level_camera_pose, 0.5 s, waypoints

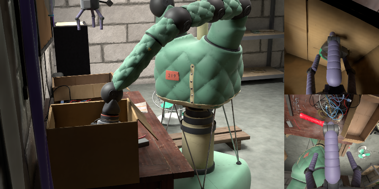R -235 222 1755, 0 100 0, -83 0 55, 102. L -142 618 1218, -12 97 -19, 53 22 82, 78. Camera 639, -1 29 96, 100 2 0
R441555689500600500417500555102 L465654554488597481553522582078

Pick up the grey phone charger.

L465607555488598482548521585078
